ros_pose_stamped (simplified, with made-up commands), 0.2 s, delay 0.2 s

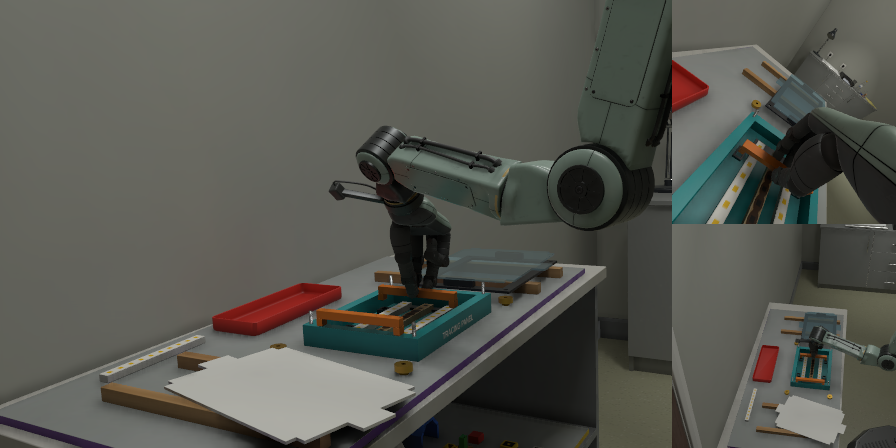R 423 -367 71, 0 0 -100, -35 -94 0, 8, tips 19 40 149, 31 67 150, 8 67 150, -14 52 67. Base. Camera 271 879 370, 22 -96 -15, -97 -22 -6
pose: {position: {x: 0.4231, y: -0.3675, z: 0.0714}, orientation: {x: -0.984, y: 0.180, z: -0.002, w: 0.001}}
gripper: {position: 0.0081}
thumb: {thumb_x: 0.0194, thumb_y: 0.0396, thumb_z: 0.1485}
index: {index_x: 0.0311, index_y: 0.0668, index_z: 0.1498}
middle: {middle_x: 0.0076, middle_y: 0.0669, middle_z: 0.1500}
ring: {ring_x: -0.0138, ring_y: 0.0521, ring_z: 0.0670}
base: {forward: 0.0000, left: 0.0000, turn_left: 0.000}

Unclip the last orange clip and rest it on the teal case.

pose: {position: {x: 0.4231, y: -0.3681, z: 0.0823}, orientation: {x: -0.984, y: 0.180, z: -0.001, w: 0.002}}
gripper: {position: 0.0000}
thumb: {thumb_x: 0.0224, thumb_y: 0.0638, thumb_z: 0.1397}
index: {index_x: 0.0285, index_y: 0.0547, index_z: 0.1449}
middle: {middle_x: 0.0069, middle_y: 0.0537, middle_z: 0.1436}
ring: {ring_x: -0.0138, ring_y: 0.0521, ring_z: 0.0669}
base: {forward: 0.0001, left: 0.0000, turn_left: 0.000}
